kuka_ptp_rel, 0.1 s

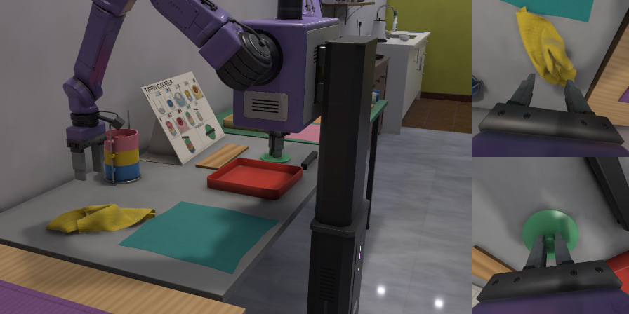R joints 154 57 -43 129 -113 -19 -2, 225 -447 26, 1 0 -100, -87 49 0, 21. L joints 136 10 3 108 -9 -35 19, 477 266 142, 0 0 -100, 1 100 0, 59. Torso joints 824. Base. Camera -354 1262 577, 38 -88 -30, -92 -40 1

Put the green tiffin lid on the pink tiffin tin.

R: PTP_REL {A1 0.21, A2 -1.77, A3 -0.07, A4 0.85, A5 1.01, A6 0.92, A7 -0.48}
R: GRIP(16.0)
L: PTP_REL {A1 -0.02, A2 0.07, A3 -0.03, A4 -0.02, A5 -0.02, A6 0.00, A7 -0.05}
